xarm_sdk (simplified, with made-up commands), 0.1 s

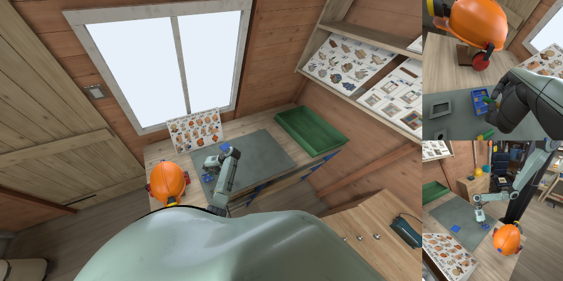R 436 -293 92, -9 5 -99, 84 55 -5, 1, tips 22 41 129, 25 68 131, 8 54 76, -13 52 67. Base. Head -36 52. Camera 91 -44 980, 50 -36 -78, -59 -81 0
arm.set_servo_cartesian([435.5, -293.5, 91.8, -177.4, -5.4, 122.8])
arm.set_gripper_position(10)
arm.move_thumb(22.2, 40.8, 129.1)
arm.move_index(24.7, 68.2, 131.2)
arm.move_middle(7.8, 54.1, 75.8)
arm.move_ring(-13.4, 52.2, 67.4)
base.move(0.0, 0.0, 0.0)
head.move(-35.9, 51.7)

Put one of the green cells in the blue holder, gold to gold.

arm.set_servo_cartesian([441.4, -273.4, 89.7, -178.2, -6.1, 137.4])
arm.set_gripper_position(0)
arm.move_thumb(23.3, 46.3, 126.9)
arm.move_index(25.4, 63.1, 129.0)
arm.move_middle(7.8, 53.3, 76.3)
arm.move_ring(-13.4, 52.3, 67.4)
base.move(-0.2, 0.0, 0.0)
head.move(-35.7, 51.7)
